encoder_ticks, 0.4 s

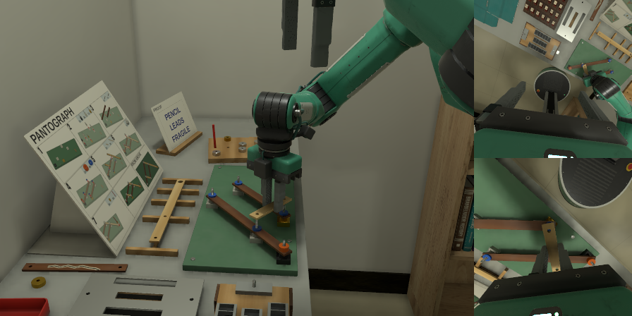R joints 29 33 -49 116 -135 107 24, 458 -162 864, 0 -1 -100, -55 83 -1, 21. L joints 91 26 -65 108 100 -114 85, 493 74 1237, 0 0 -100, 0 -100 0, 110. Torso joints 718. Base. Camera 723 698 1361, -20 -90 -40, -98 21 0
2382,2423,1486,3364,510,3263,2319,21,3087,2342,1309,3279,3182,752,3012,110,718,0,0,2048

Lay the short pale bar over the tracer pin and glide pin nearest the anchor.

2379,2426,1485,3361,508,3257,2316,0,3087,2342,1309,3279,3182,752,3012,110,718,0,0,2048
